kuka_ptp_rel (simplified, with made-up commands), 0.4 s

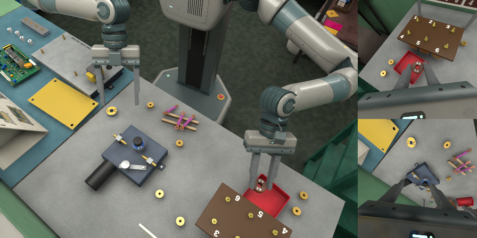R joints 95 22 -81 111 -109 86 56, 629 20 178, 45 21 -87, -54 84 -8, 90. L joints 58 70 -52 115 -129 85 64, 639 505 82, 53 24 -81, 42 -91 1, 40. Torso joints 574. Base. Camera 956 373 797, -48 -22 -85, -45 89 3

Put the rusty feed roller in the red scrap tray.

L: PTP_REL {A1 -0.65, A2 0.83, A3 0.28, A4 -1.96, A5 0.09, A6 -1.28, A7 -0.99}
L: GRIP(30.1)
